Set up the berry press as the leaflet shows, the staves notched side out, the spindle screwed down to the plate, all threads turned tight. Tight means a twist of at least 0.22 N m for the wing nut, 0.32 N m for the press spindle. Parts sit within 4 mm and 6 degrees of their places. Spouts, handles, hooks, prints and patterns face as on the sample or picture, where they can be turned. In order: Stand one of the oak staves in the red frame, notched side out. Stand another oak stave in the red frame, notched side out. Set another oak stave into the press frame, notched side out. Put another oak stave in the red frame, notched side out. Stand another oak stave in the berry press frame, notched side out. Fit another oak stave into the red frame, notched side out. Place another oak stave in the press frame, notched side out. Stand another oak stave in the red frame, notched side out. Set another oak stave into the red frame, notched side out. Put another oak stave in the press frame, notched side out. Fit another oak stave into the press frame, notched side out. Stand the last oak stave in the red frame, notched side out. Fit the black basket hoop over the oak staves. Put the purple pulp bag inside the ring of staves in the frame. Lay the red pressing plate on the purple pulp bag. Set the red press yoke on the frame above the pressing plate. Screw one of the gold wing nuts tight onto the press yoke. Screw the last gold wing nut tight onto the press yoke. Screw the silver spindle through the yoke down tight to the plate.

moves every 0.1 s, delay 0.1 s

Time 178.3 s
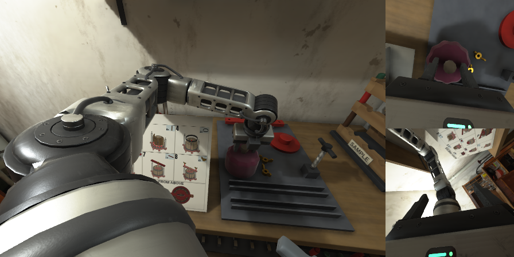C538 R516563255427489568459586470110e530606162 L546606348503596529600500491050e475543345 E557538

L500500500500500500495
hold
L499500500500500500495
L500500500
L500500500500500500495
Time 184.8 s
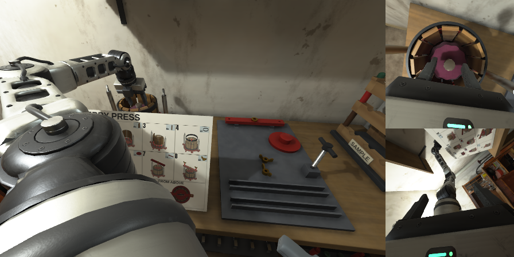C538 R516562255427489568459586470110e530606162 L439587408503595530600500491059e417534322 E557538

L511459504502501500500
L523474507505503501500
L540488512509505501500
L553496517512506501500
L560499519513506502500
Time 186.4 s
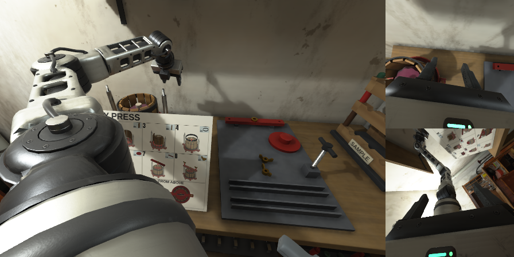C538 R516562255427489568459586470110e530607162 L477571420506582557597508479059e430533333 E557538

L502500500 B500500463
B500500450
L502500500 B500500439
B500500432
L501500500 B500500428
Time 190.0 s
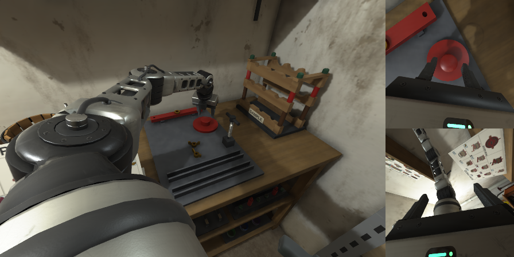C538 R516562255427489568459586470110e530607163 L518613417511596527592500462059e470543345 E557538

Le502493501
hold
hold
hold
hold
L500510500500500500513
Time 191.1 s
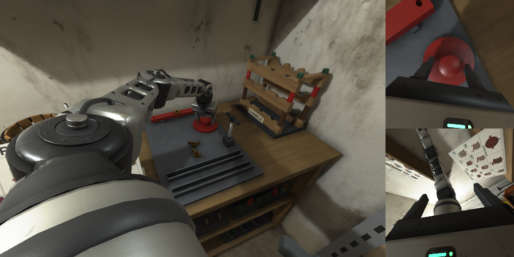C538 R516562255427489568459586470110e530607163 L517623416511596527592500462072e474546345 E557538

hold
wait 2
L500500500501500500460
L500500500501500500460
L499500500500500500460
L500500500500500500490
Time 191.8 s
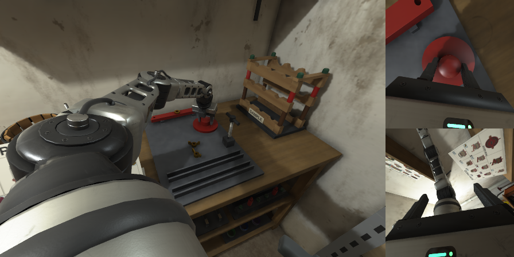C538 R516562255427489568459586470110e530607163 L517623416511595528592500462049e473546345 E557538

L500497500500500500490
L499486500500500500490
L495472499
L480463496500498499500
L462461492499495499500
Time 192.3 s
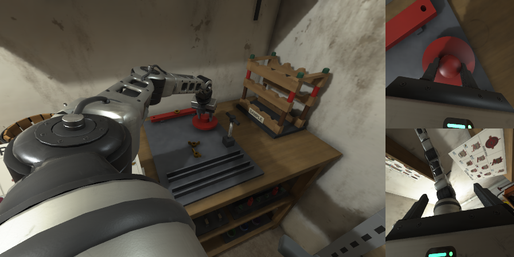C538 R516562255427489568459586470110e530606162 L514614416511595528593500463049e466541345 E557538

L447465489499494499500
L442468487499494499500
L439470487499493499500
L439470487498493499500
L438471487498493499500
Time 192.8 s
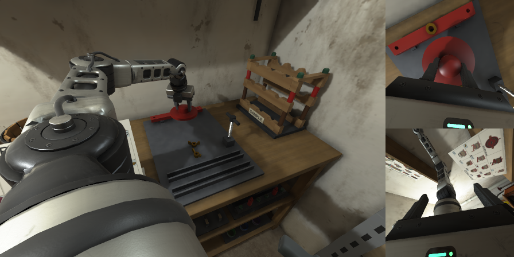C538 R516562255427489568459586470110e530606162 L483598409509596526597498474049e436534337 E557538

L439471487499493499500e459499473
Re501502501 L439471486500493499500e463503472
L440470485500493499500e467503471
L440470484499493500500e471502471
L440470482499493500500e475502472
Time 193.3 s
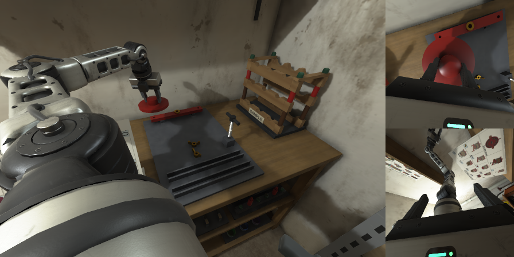C538 R516562255427489568459586470110e530606162 L451583402507596526599496487049e417535322 E557538

L441470481500494500500e477501472
L441469480500494500500e480500472
L442469478500493500500e483498475
L443469477500493501500e485496475
L443470475500493501500e487496476
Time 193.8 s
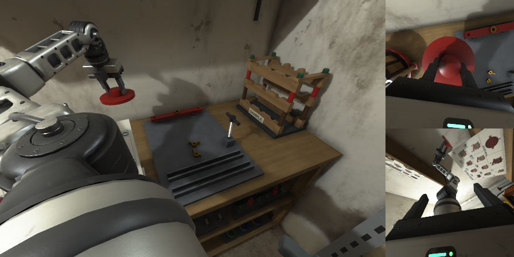C538 R516562255427489568459586470110e530606162 L419568391503596526600497499049e407535308 E557538

L443470474501493501500
L442473473501493501500
L442478472501493501500
L441487471501493501500e492495480
Re500500500 L440496471501492501500e494500482
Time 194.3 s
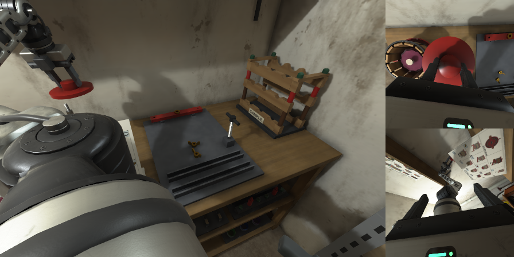C538 R516563255427489568459586470110e530606162 L388557377499596527599498512049e401532296 E557538

L442512473501491502500
L447526475501491502500
L453536477501491501500
L460540480500492501500
L475536487500495501500
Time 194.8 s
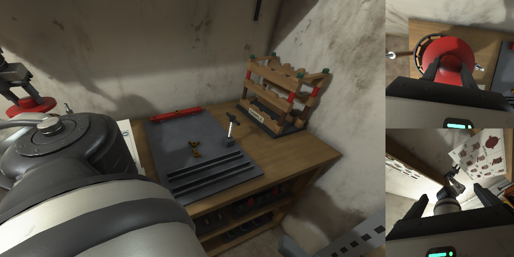C538 R516562255427489568459586470110e531606162 L360572364493596528596499528049e399537287 E557538

L488529494
L497515499
hold
hold
L501497499500499500500
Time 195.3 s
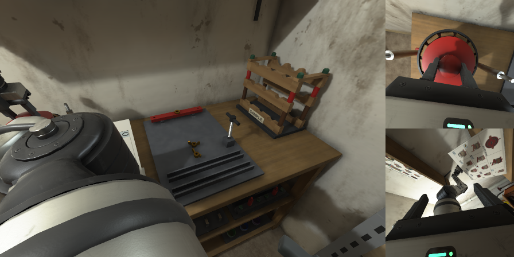C538 R516562255427489568459586470110e530606162 L356580362491596528596500530049e399540287 E557538

hold
hold
L501499500501500501500
L501501500
L501506499e501510499
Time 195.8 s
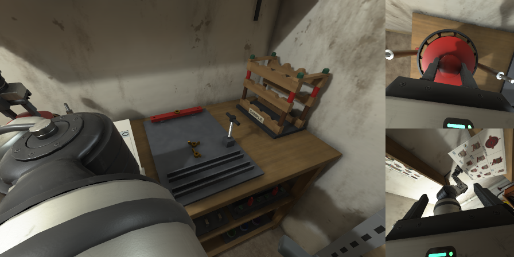C538 R516562255427489568459586470110e530606162 L357581362491595528595500530049e399541286 E557538

L501510499e501510500
L501507500e501506499
hold
hold
hold
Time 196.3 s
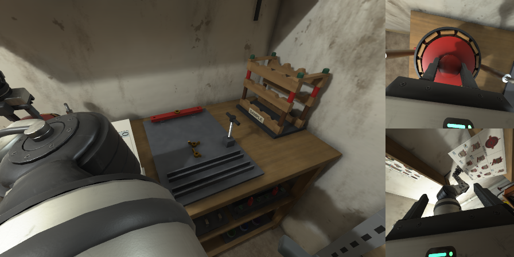C538 R516562255427489568459586470110e531606162 L357584362491595528595500530049e400544286 E557538

hold
hold
L500504500
L500510500
L500513499
L501513498
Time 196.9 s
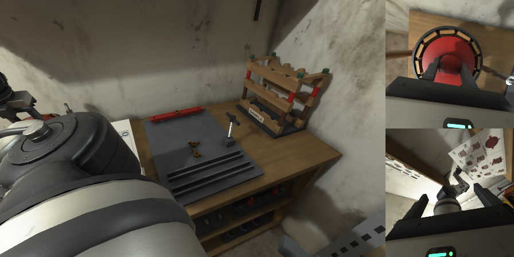C538 R516562255427489568459586470110e531606162 L357588362491595528595500530049e400546286 E557538

L501512499
L500511500
L500506499
hold
hold
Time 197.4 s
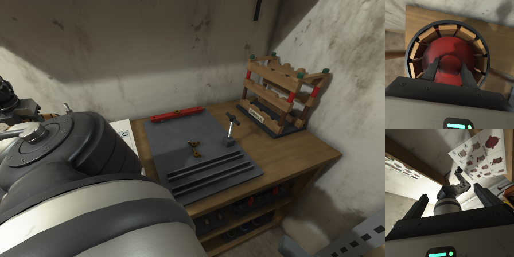C538 R516562255427489568459586470110e530606162 L357593362490595529595500530050e400548286 E557538

hold
L500501500500500500515
hold
L500501500
hold
L500492500
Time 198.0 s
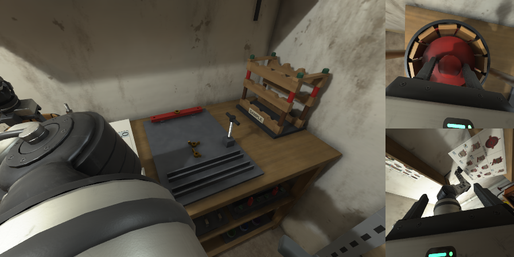C538 R516562255427489568459586470110e530606162 L357594362490595529595500530065e400548286 E557538

L500477500
L504468503
L509469509501500500500
L519476521502500501500
L531484535502499501500e504496518
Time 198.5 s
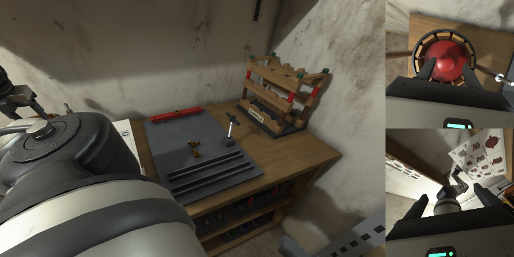C538 R516562255427489568459586470110e530606163 L361580367490595530595501530065e399542287 E557538

L540491544503499501500e506499524
L544496547504499501500e508502526
L545498546504499501500e510502527
L546500545504499501500
L548502543503499502500
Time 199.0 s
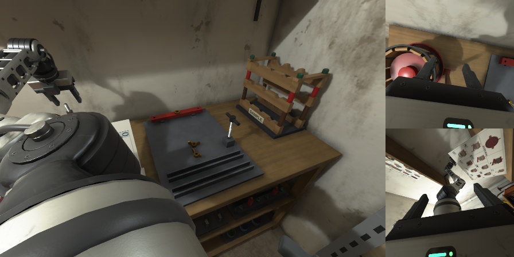C538 R516562255427489568459586470110e530606162 L384578391487593536595501533065e404542302 E557538

L550505540504500502500
L551508537504500501500e515503525
L553512533504499501500
L555515530504499501500
L555518525504499501500
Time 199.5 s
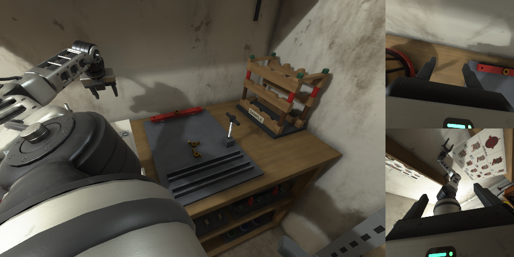C538 R516562255427489568459586470110e530606162 L413583410484589542594501534065e412541316 E557538

L555519523504499501500e518497522
L556520522504499501500e522497525
L556521523504500501500
L555521523504500501500
L555522523505499501500
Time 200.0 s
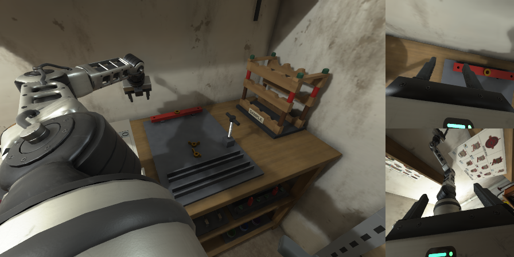C538 R516562255427489568459586470110e530606162 L443594423481586548594501535065e426537330 E557538

L555522523505499501500
L554522523504499501500
L553521523504499501500
L548519521504499501500
L539516517504499501500
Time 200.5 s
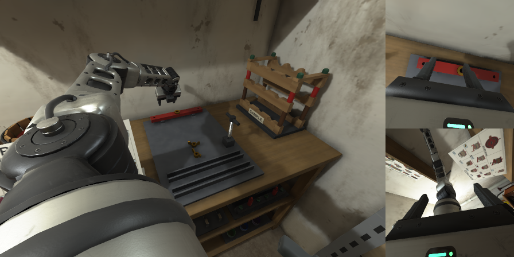C538 R516562255427489568459586470110e530606162 L471606435478581554593500537065e454536344 E557538

L525510511
L511504504
hold
L499499500
hold
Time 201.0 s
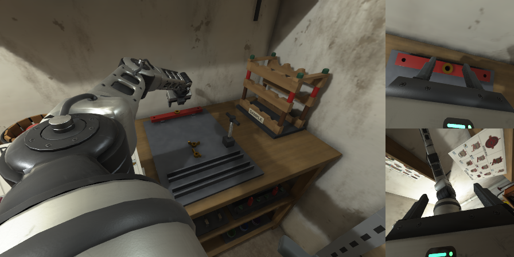C538 R516562255427489568459586470110e530606162 L478609437477580556593500538065e463538345 E557538

L500505500500500500497
L500516500
L500523500
L500525499
L500519499
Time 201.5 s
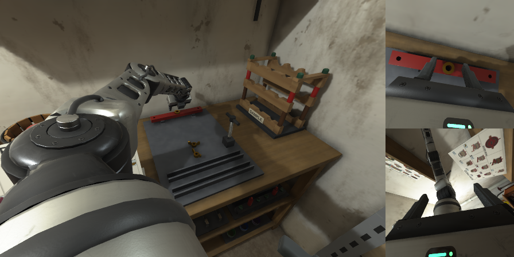C538 R516562255427489568459586470110e530606162 L477617437477580556593500538062e466543345 E557538

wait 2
L500500500
hold
L500500500500501501460
L500500500500501501460
L500500500500500500460
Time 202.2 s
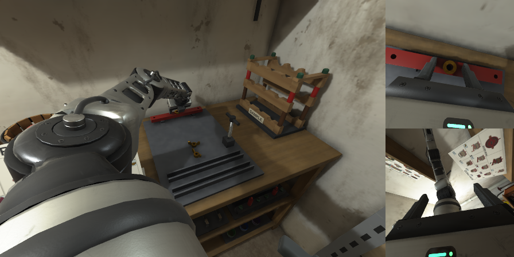C538 R516562255427489568459586470110e530606162 L478619437477580556593500537035e468545345 E557538

L499500500500499500490
L499498500500500500490
L500494499500500500490
L502492495
L504491488
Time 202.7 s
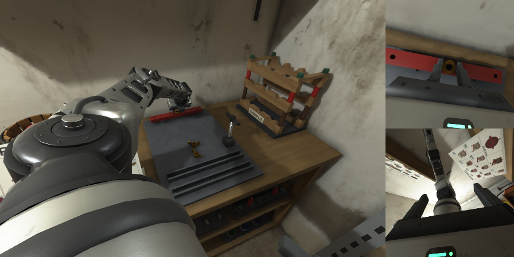C538 R516562255427489568459586470110e530606162 L478619436477580555593501537032e466543344 E557538

L507492481
L511490474
L512492471
L512494470
L511496471
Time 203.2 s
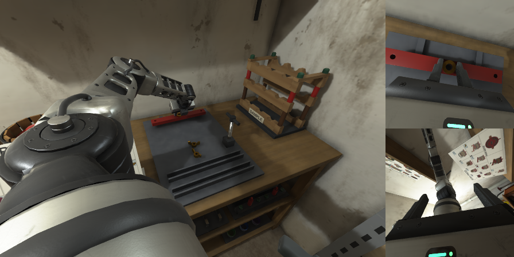C538 R516562255427489568459586470110e530606162 L483617423477580556593501537032e455537344 E557538

L512496472
L511497475
L509500480
L505504487
L502509493
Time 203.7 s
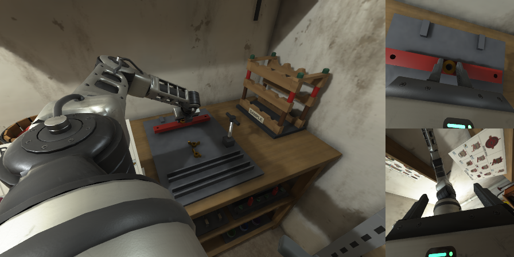C538 R516562255427489568459586470110e530606162 L487619412477580556593500537032e451537343 E557538

L501508497
hold
hold
hold
hold
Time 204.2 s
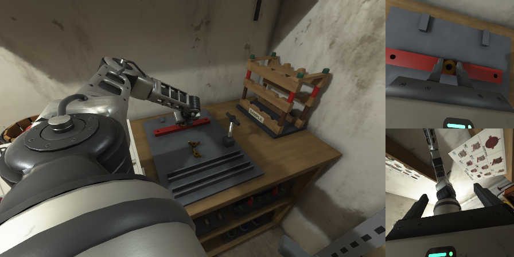C538 R516562255427489568459586470110e530606162 L487622411477580556593501537032e452538343 E557538

hold
L501495499501500500500
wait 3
L500498500500500500530
hold
hold
L499502498
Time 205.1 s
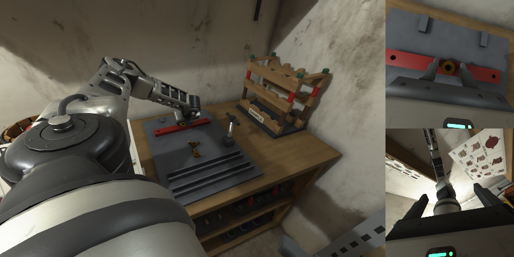C538 R516562255427489568459586470110e530606163 L488621412478580556593500537062e452538343 E557538

L499497499500499500500
L499486499500499499500
L500480498500496495500
L501483496499490489500
L503488494497483482500
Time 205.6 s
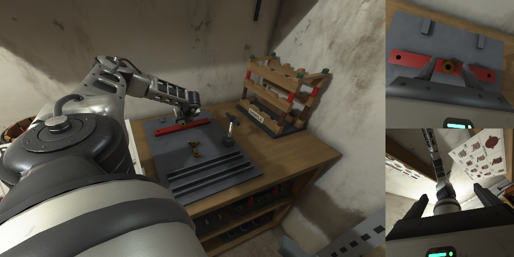C538 R516562255427489568459586470110e530606162 L488615411479581555591495542062e448536342 E557538

L504492493495477476500
L503494493494474474500
L503496494492472474500
L502499495491471475500
L501501497490471477500
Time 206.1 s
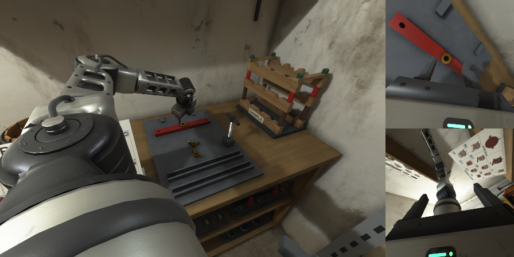C538 R516562255427489568459586470110e530606162 L489611408496592540554468578062e442535340 E557538

L500503499489470478500
L500505502487470479500
L499507504485470480500
L499507505485470481500
L499507505486474485500
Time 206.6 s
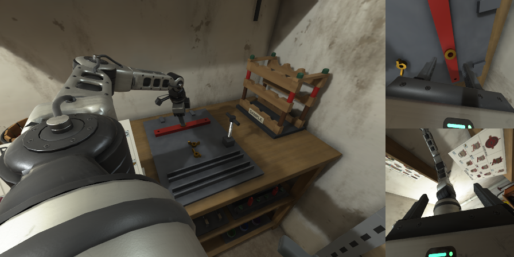C538 R516562255427489568459586470110e530606162 L489614408517596520490481598062e443536340 E557538

L499506505487479488500
L500505503491486492500
hold
hold
L500499500500500500500
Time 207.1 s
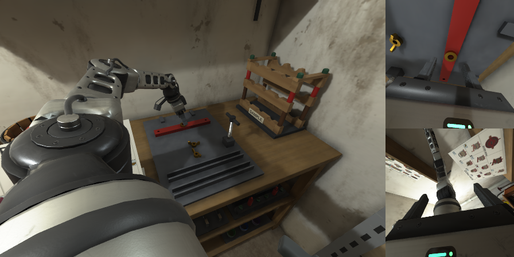C538 R516562255427489568459586470110e530606162 L489616410527596511462500593062e447538342 E557538

hold
hold
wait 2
L500501500
hold
L500501500
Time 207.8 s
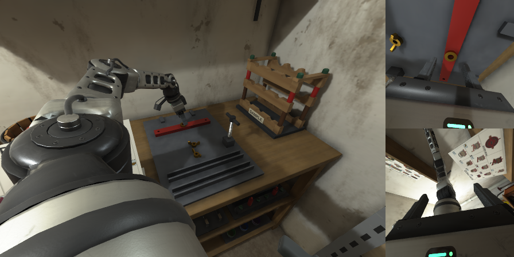C538 R516562255427489568459586470110e530606162 L489616410527596511462500593062e447538342 E557538

hold
hold
L500511500e506501503
L500522500e511504503
L500525501
L499524500
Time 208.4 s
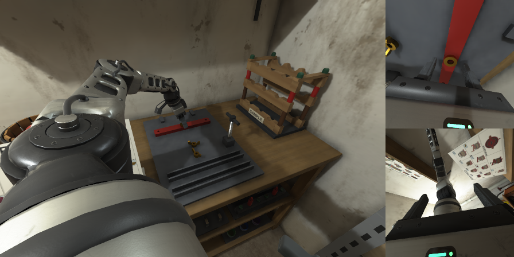C538 R516562255427489568459586470110e530607163 L489625410527596511462500593062e451540343 E557538

L500515500
L500505500
hold
hold
L500500500500500500460
L500500500500500500460
L500500500500500500460
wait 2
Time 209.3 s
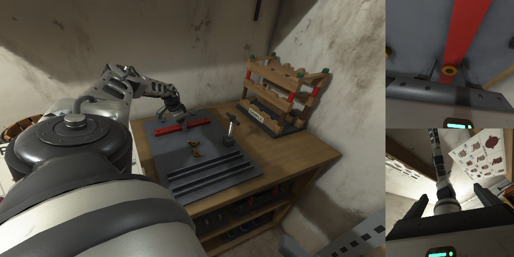C538 R516562255427489568459586470110e530606163 L489627410527596511462500593060e453541343 E557538

L500500500500500500460
L500500500500500500465
hold
L500493500
L499481500
L493468497502506502500
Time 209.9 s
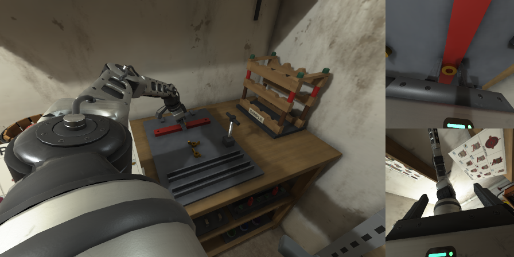C538 R516562255427489568459586470110e530606162 L488625409526596510462500593036e451540342 E557538

L482461492504515504500
L467459487505523506500
L458462484506530507500
L454465482506534508500
L453467481505535509500
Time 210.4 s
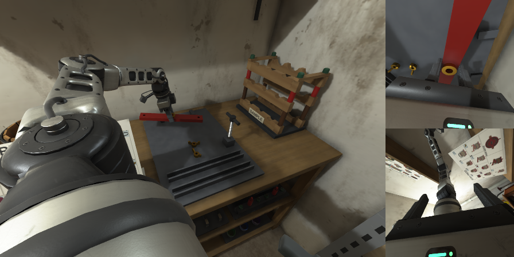C538 R516562255427489568459586470110e531606162 L471607403518598508509490599036e432535334 E557538

L452467481504535509500
L452467481503536509500
L451465480502536508500e475503477
L451463480501536508500e477504476
L450462480500536507500
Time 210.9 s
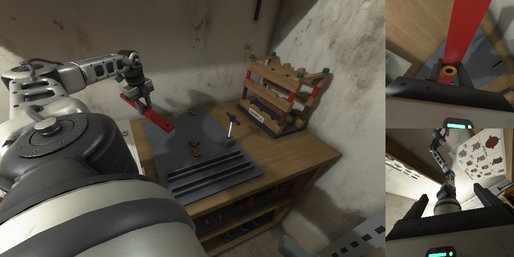C538 R516562255427489568459586470110e531606162 L444591393506600504571493570036e417536322 E557538

L450461480500537507500
L449461479499537507500
L448461479498536507500
L447465479496536507500e489480483
L447469479495536506500e490474481
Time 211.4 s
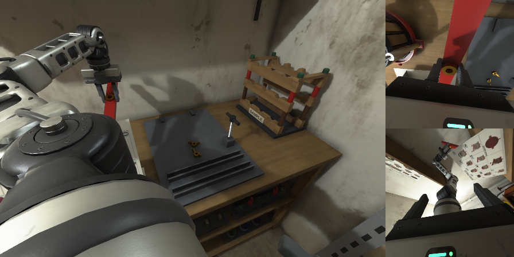C538 R516562255427489568459586470110e531606162 L416573382494600500599506508036e409531311 E557538

L446473479495536506500e491475480
L445477479494536505500e494475482
L444482479493536505500
L444487479492535505500
L443492479491535505500
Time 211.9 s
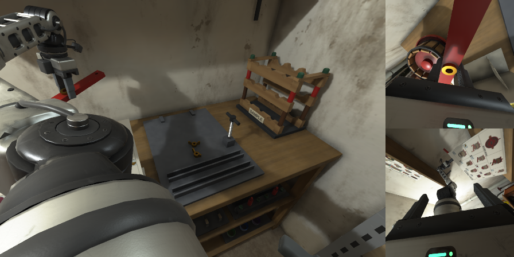C538 R516562255427489568459586470110e531606162 L386564372483598496581511442036e406520303 E557538

L442495478489535505500
L445497479489533504500
L451500481490529503500
L464503486492521503500
L480507492495512502500
